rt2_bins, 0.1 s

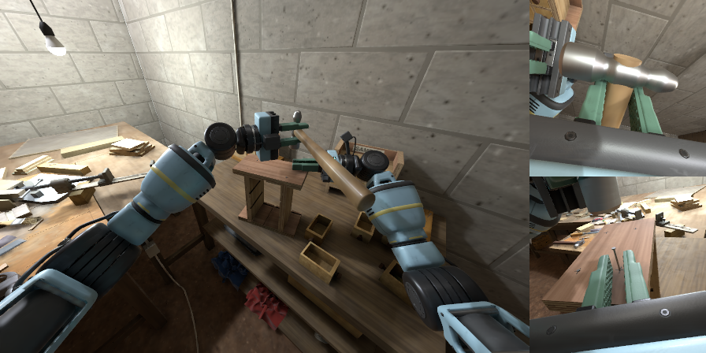R 653 -136 1060, 22 97 -6, 98 -22 0, 14. L 637 -137 1166, 21 -98 1, 2 1 100, 25. Base. Head -4 35. Camera 201 -7 1333, 82 -6 -57, -7 -100 0

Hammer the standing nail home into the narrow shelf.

0 126 120 130 128 128 128 183 128 128 128 128 128 128 255 128 128 128 128 128
